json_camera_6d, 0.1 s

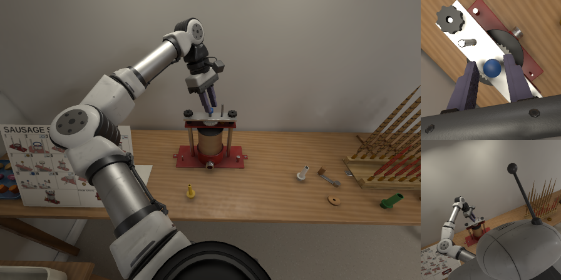R 2 -118 598, 27 79 56, -52 60 -60, 31. Base. Camera 615, 0 -71 -70
{"arm": {"position": [0.002, -0.118, 0.598], "rotation": [0.811, 0.126, -0.571, -0.519, 0.605, -0.604], "gripper": 0.031}, "base": [0.000, 0.000, 0.000]}

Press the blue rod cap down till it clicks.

{"arm": {"position": [0.002, -0.112, 0.604], "rotation": [0.812, 0.124, -0.571, -0.519, 0.603, -0.606], "gripper": 0.031}, "base": [0.000, 0.000, 0.000]}
